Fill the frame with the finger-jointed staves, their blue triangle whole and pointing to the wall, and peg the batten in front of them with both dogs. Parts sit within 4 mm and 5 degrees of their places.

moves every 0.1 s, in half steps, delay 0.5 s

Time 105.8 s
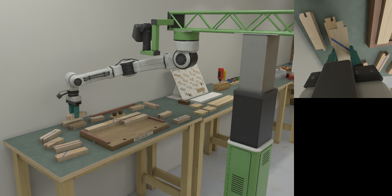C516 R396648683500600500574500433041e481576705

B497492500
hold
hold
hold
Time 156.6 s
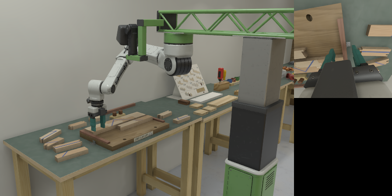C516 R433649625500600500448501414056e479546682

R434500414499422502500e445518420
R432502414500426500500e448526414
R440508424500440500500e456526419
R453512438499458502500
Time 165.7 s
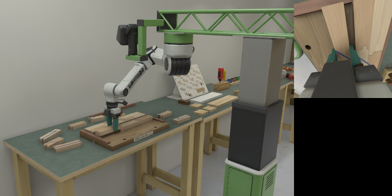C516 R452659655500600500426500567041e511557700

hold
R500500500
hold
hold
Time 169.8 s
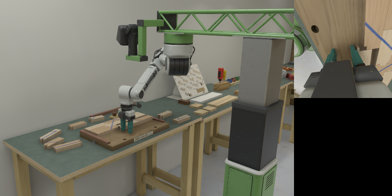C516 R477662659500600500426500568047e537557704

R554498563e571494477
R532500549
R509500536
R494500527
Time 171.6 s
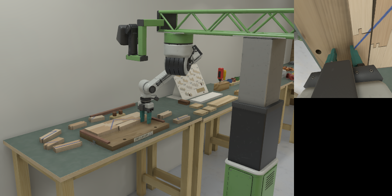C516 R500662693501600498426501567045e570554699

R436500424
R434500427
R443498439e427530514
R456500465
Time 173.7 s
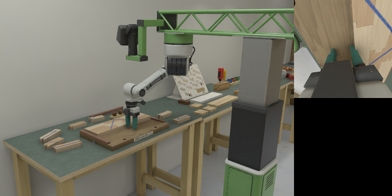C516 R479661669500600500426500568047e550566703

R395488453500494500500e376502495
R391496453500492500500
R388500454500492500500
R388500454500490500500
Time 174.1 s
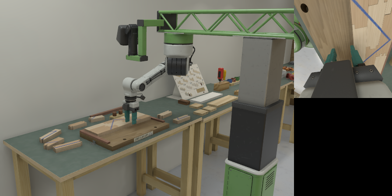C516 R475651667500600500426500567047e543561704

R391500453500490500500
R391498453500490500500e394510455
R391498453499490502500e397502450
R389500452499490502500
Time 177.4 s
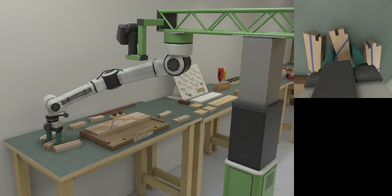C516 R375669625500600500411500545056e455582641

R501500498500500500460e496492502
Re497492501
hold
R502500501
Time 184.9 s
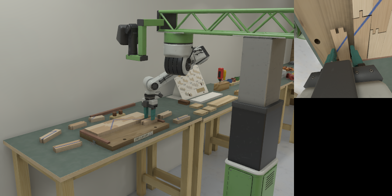C516 R507655699500600500426500567047e581553695

R559498606e501494498
R558498607501496498500e496504502
R557500605e495514504
R556504599502496501500e494522506
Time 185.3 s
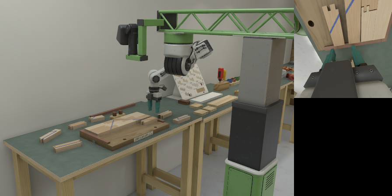C516 R516649716500600499426500567056e585545692

R547510583e492524507
R536514565
R522518538
R509518517
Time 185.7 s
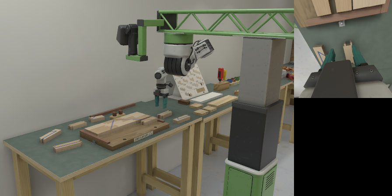C516 R529649739500600499424501565056e585546692

R502510504
R500504500
hold
R500500500
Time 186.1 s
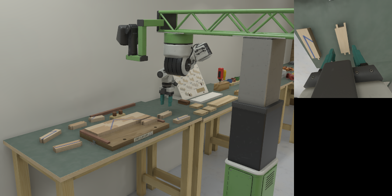C516 R537652753500600499423500564056e583552693

hold
hold
R498522499
R497544498500498500500
R498558496
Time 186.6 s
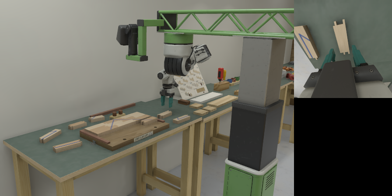C516 R537653754500600500423500564056e583553694

R499556497e488534505
R498548499e484530507
R500534500e487522506
R500518500e494514503
hold
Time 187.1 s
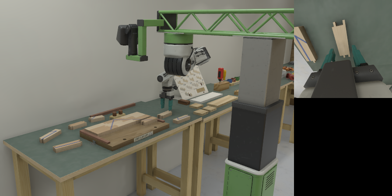C516 R537661754500600500423500563056e581559694

hold
R501500498500500500460
R501500498500500500460
R500500500500500500460
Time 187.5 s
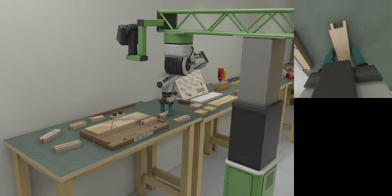C516 R537669753500600500423500563056e579563695

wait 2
R501498498500500500460
R501498498500500500490
R500498500500500500490
R500500500500500500490
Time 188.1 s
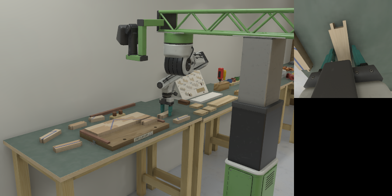C516 R536669754500600500423500563046e579564695

hold
R500498500
hold
hold
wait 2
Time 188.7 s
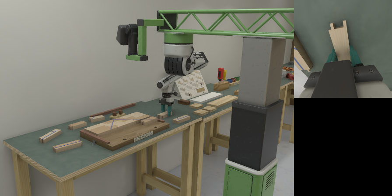C516 R537669753500600500423500563041e579564695

R500484500
R500466500
R500446500
R500432500
R501432498
R500440500e504452498
R500456500e501464498
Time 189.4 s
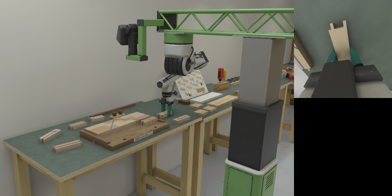C516 R536666753500600500423500563041e580561695

R498472499
R501488498
hold
hold
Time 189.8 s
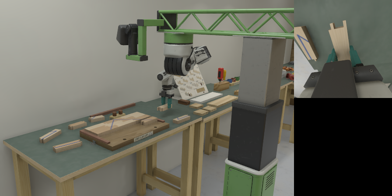C516 R537652753500600500423500563041e583552694

hold
B501503500
B503512500
B505525500
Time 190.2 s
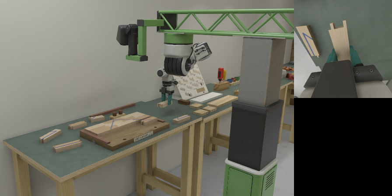C516 R537649753500600500423500563041e583550693

B507538500
B509547500
B511554500
R500498500 B512558500
B512558500
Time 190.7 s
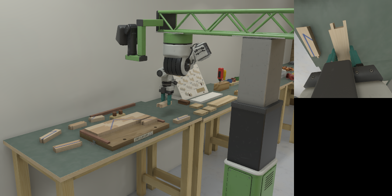C516 R533649751500600500423500563041e578550690

B512556501
B510550500
B508541500
B506530500
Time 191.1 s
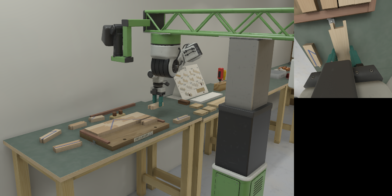C516 R515649738500600500423500563041e559550676

B504518500
hold
hold
hold
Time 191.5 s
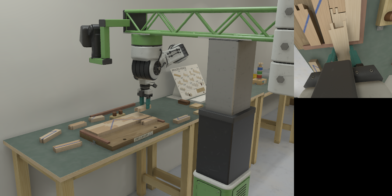C516 R495649725500600500423500563041e540550664

hold
hold
hold
R499498481
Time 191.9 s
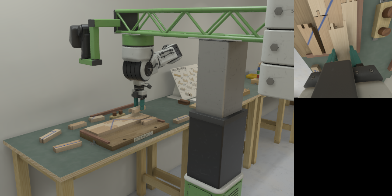C516 R489649721500600500423500563041e536550661

R496498459
R496498431500502500500
R495500409500504500500e535474476
R494500395500504500500e537472473
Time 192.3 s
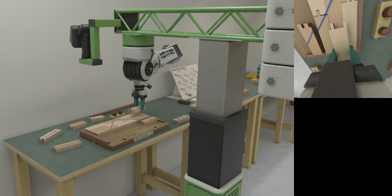C516 R489649721500600500423500563041e536550661

R493500388499504502500e539474469
R492500389499506502500
R494506395
R495514416498504499500
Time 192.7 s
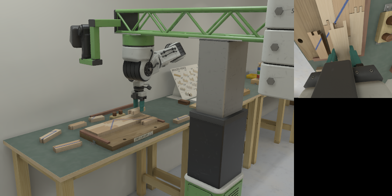C516 R488649708500600500423500564041e542545657

R496522440
R497522468
R500520488
R501512498
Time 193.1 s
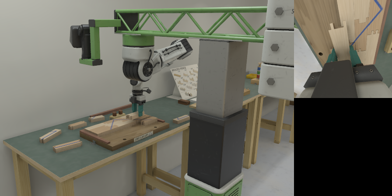C516 R487649684500600501426499567041e550542651

hold
hold
hold
hold
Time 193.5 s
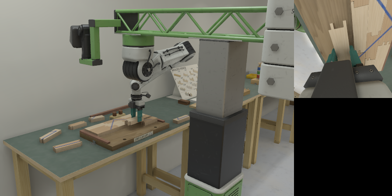C516 R486654676500600500427500568041e552546650

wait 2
R502500501
R504502505
R505502507
R506502506
R503504502
R502508501
R500510500
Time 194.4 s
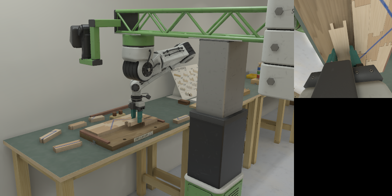C516 R487654676500600500426500568041e552547650

R500508500
R501506503
R502504504
R501504503
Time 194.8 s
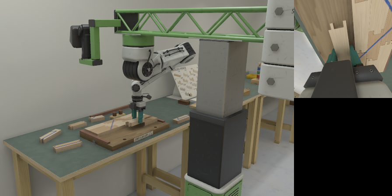C516 R488656677500600500426500568041e552547650

R500504500
R500506500
R500510500
R500512500
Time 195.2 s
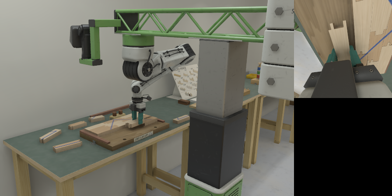C516 R488657678500600500426500568041e552549650

R500512500
R500510500
R500508500500500500510
R500506500500500500506
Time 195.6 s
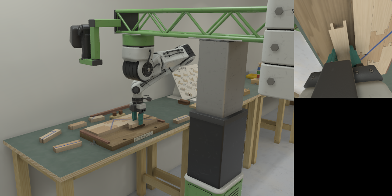C516 R488659678500600500426500568041e552550650

hold
hold
hold
hold
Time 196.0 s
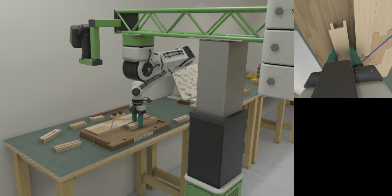C516 R488661678500600500426500568041e552552651

hold
hold
hold
hold
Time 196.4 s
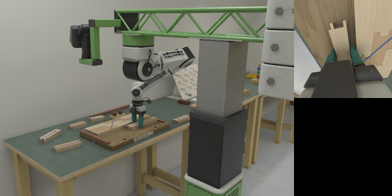C516 R488662678500600500426500568047e552553651

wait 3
R500476500
R497454501
R480442502
R455446506500500500509
R420462514
R392478518e420502555
R375492520e402512561
R372498521e395518557
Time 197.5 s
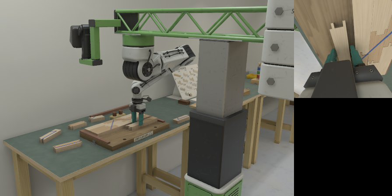C516 R487656678500600500427500568047e551547650

R372498521
R372500521
R372500521
R374498522e384522525
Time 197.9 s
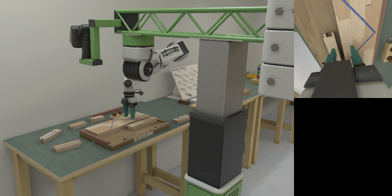C516 R468649681500600500426500568055e536546661

R374498522e386518517
R374498522e381524510
R376500523
R380506520e379528493
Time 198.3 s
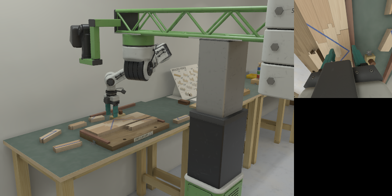C516 R441649686500600500426500568056e512552670

R396506516
R419512513
R453520510
R478518506
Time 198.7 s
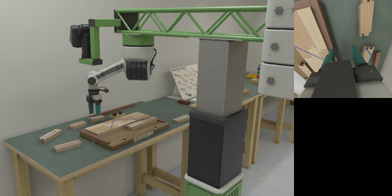C516 R414649691500600500426501568056e487557672

R494512503
hold
hold
hold
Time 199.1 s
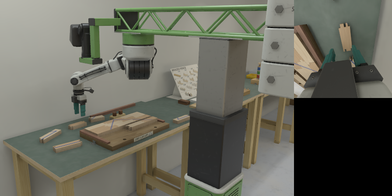C516 R393651694500600499426501568056e469562669

hold
R501522498
R502546497
R502558497
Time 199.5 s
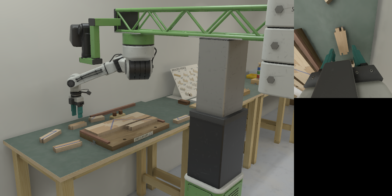C516 R391653695500600500426500568056e468564669

R503556499
R503548499e491526492
R501534498
R500516500
R500506500
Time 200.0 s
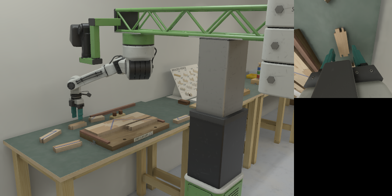C516 R392660694500600500426500568056e467569668

hold
R500498500500500500460
R500498500500500500460
R500498500500500500460
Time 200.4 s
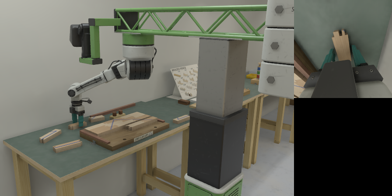C516 R392669694500600500426500568056e465574666

R500498500500500500460
R500500500500500500460
R500500500500500500490
R500500500500500500490
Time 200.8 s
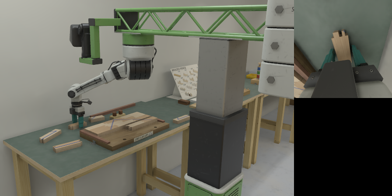C516 R392669694500600500426500568053e465574666

R500500500500500500490
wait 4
R501478498
R501454498
R503430499
R511420493e528444516
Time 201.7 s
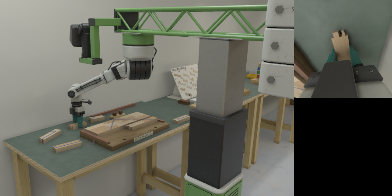C516 R392669694500600500426500568041e465574666

R538428478e551440520
R568446463e583450520
R591470451e597460517
R603488442e605470510
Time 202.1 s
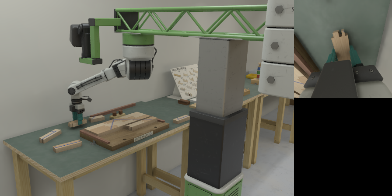C516 R392661694500600500426500568041e467569668

R607498439e604478505
R609502439e606480497
R609498440e603478490
R610500439e600484484
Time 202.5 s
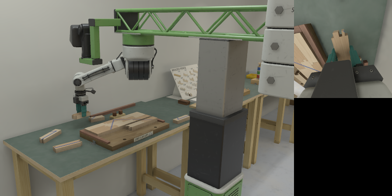C516 R405649687500600500426500568041e483558672

R609500440e598484478
R607500439
R606502441
R600506443
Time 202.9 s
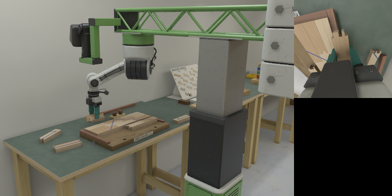C516 R428649674500600500426500568041e506553671

R583512453
R562520464
R534524481
R514522492
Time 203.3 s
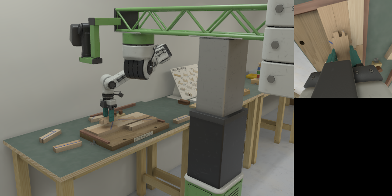C516 R451649661500600500426500568041e527550665

R503514499
hold
hold
hold
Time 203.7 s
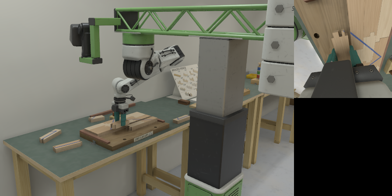C516 R465653653500600500426500568041e540553659

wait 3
R502500501
R504500505
R507502508
R505502507
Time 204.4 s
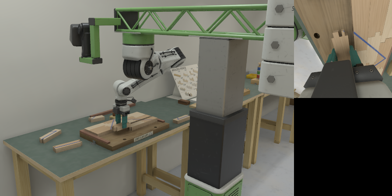C516 R465654653500600500426500568041e540554659

R504504505
R503504502
R502508501
R500510500
R502508501
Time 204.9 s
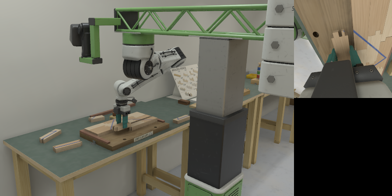C516 R466655655500600500426500568041e541554659

R503506502
hold
R502504501
R500506500
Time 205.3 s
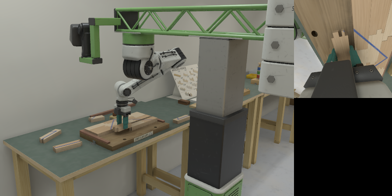C516 R466657655500600500426500568041e541555658

R500510500
R500510500
R500510500
R500510500
